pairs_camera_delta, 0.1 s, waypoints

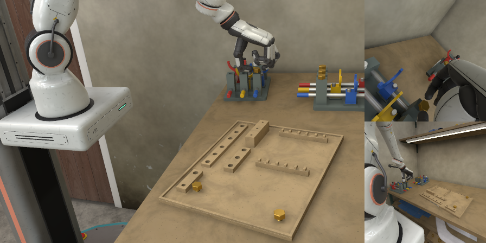R 254 -167 1319, 12 90 42, 99 -10 -8, 14, tips 24 41 155, 25 92 157, 9 62 105, -14 57 94, -30 56 85. Base. Camera 541, -13 -90 -42

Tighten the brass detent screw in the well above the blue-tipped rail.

position x=+0 y=+0 z=+0 rotation rx=+0.3 ry=+0.8 rz=+0.3 thumb thumb_x=+0 thumb_y=+0 thumb_z=-1 index index_x=-1 index_y=+0 index_z=+1 middle middle_x=+0 middle_y=+0 middle_z=+0 ring ring_x=+0 ring_y=+0 ring_z=-1 little little_x=+0 little_y=+0 little_z=-2 | base forward=+0 left=+0 turn_left=+0.0
